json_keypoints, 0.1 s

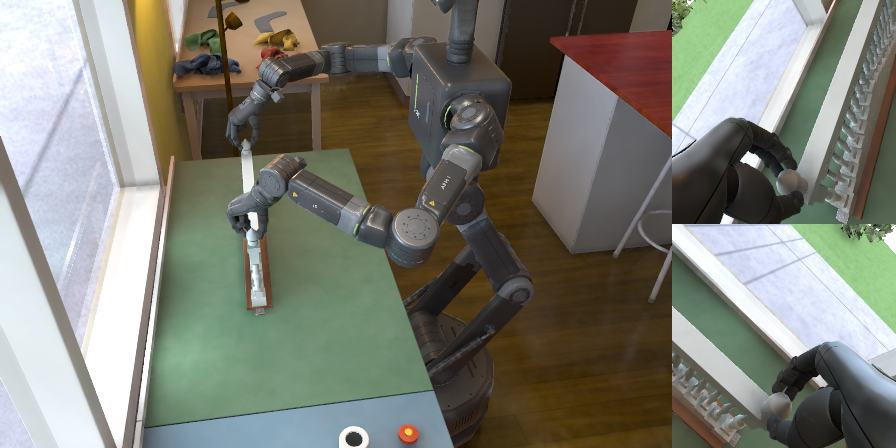R 535 -214 1033, 0 1 -100, 98 19 0, 21, tips 14 28 124, 23 64 125, 6 65 125, -10 43 56, -22 42 51. L 534 225 1033, 0 2 -100, -78 63 2, 21, tips 16 -28 124, 24 -63 125, 6 -64 125, -10 -43 56, -22 -42 51. Base. Camera 513 1375 1893, -12 -80 -59, -99 15 0
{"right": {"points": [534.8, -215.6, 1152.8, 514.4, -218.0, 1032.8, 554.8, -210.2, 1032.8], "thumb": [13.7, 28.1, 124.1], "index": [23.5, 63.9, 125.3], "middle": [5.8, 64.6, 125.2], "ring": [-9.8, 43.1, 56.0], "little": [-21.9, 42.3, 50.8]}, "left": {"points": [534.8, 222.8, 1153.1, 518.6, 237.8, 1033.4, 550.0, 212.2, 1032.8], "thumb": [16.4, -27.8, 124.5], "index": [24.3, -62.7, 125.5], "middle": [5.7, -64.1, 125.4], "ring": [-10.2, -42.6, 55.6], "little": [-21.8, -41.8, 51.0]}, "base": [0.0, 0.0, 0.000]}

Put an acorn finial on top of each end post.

{"right": {"points": [534.4, -214.0, 1151.6, 522.5, -210.6, 1031.5, 548.0, -216.3, 1031.7], "thumb": [15.8, 42.0, 120.2], "index": [22.7, 58.2, 123.1], "middle": [5.6, 57.8, 122.4], "ring": [-10.0, 42.5, 55.9], "little": [-21.4, 41.9, 51.1]}, "left": {"points": [533.9, 222.9, 1150.9, 528.3, 236.7, 1031.1, 540.0, 213.5, 1030.7], "thumb": [16.3, -42.6, 120.5], "index": [22.8, -55.2, 123.3], "middle": [6.3, -58.5, 122.9], "ring": [-10.3, -42.9, 55.2], "little": [-21.2, -41.3, 51.5]}, "base": [0.0, -0.1, 0.000]}
